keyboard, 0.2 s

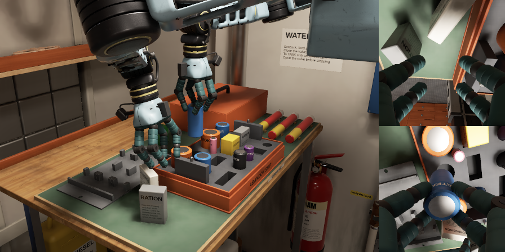R 14 287 897, 1 100 1, 68 0 -74, 20, tips 19 -18 130, 19 18 130, -19 18 130, -19 -18 130. L -60 348 718, 26 96 -14, 48 0 88, 37, tips 18 27 131, 19 -26 130, -19 -26 131, -19 26 131. Base. Camera 1382, 0 36 93, 100 1 0

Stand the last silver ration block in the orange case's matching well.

R> d1 f17 s1 e1 x15 L> a9 f6 s26 i1 q7 j1 x1
